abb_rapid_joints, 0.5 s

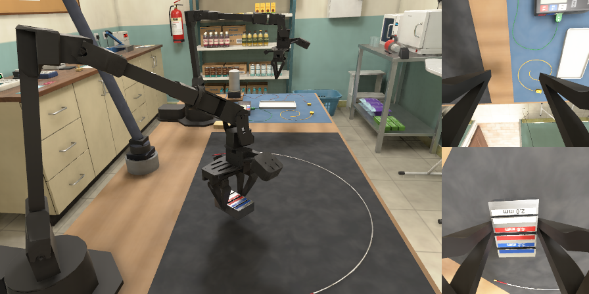R joints 43 12 108 -1 63 79, 330 -221 53, -3 -5 -100, 57 82 -6, 50. L joints 0 -3 99 0 86 -1, 396 469 198, -2 -1 -100, 2 100 -1, 66. Camera 439 -779 450, -21 89 -42, 98 21 -4
T_ROB_R: MoveAbsJ [43.2,11.9,108.3,-0.9,63.1,78.5], vmax, fine, tool0;
T_ROB_R: g_MoveTo 49.8;
T_ROB_L: MoveAbsJ [-0.2,-3.4,98.6,0.4,86.1,-1.4], vmax, fine, tool0;
T_ROB_L: g_MoveTo 66.0;

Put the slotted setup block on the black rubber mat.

T_ROB_R: MoveAbsJ [37.6,24.7,90.4,-0.4,68.5,98.7], vmax, fine, tool0;
T_ROB_R: g_MoveTo 39.8;
